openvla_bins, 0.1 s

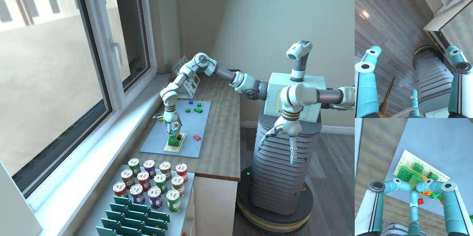R -29 83 1288, 7 86 51, 25 -51 82, 11, tips 0 -16 133, 12 7 133, -10 6 133. L 436 124 905, 7 85 51, -89 -18 41, 142, tips 0 82 147, 71 -41 147, -71 -41 147. Base. Camera 841, -7 -86 -51

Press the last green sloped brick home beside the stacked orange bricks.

128 128 128 128 128 128 2 128 129 128 127 127 128 129 127 128 128 128 128 128 128 128 255 128 128 128 128 128 128 128 128 128 128 128 128
